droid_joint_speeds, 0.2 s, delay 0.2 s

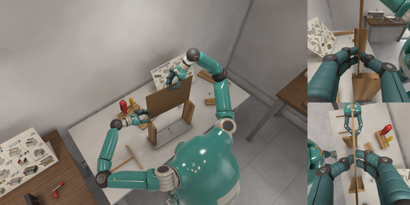R joints 126 65 -43 91 122 -100 84, 417 -86 523, 14 51 -85, 98 -17 6, 0, tips 0 -15 143, 12 -1 143, -12 -2 143. L joints 73 72 -36 111 145 -54 33, 432 56 337, -13 -95 -27, -99 14 -2, 0, tips 0 7 144, 12 -6 146, -12 -6 146. Torso joints 431. Base. Camera -147 451 1403, 48 -36 -80, -61 -79 -2

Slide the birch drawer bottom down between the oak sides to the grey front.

[0.00, 0.00, 0.00, 0.00, 0.00, 0.00, 0.01, 1.00, 0.000, 0.000, 0.000, 0.000, 0.000, 0.000, 0.000, 0.000, 0.000, -0.03, 0.00, 0.01, 0.00, 0.02, 0.00, -0.03, 1.00, 0.000, 0.000, 0.000, 0.000, 0.000, 0.000, 0.000, 0.000, 0.000, 0.001, 0.000, 0.000, 0.00]
